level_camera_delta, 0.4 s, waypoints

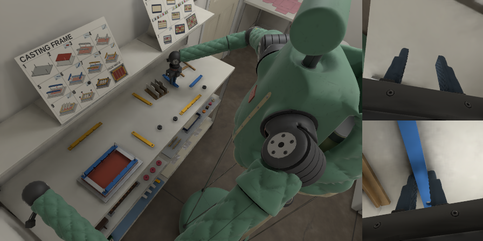R 78 1185 1298, 1 100 0, 72 0 70, 19. L -408 1091 334, 0 100 0, -90 0 43, 46. Base. Camera 2027, 9 78 62, 99 -12 0

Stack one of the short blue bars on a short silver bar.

R498440434506457507481 L500500500500500500500 B500500500
